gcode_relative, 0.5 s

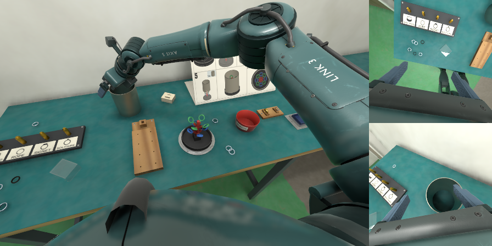R 635 104 148, 48 51 -71, 72 -70 -1, 110. L 388 378 289, 0 0 -100, 0 -100 0, 110. Base. Head -15 48. Camera 105 -20 483, 64 -17 -75, -25 -97 0

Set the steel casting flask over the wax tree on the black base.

T1 G91 G1 X-3.1 Y-48.0 Z-8.6 A0.0 B-0.1 C0.2 S109.7
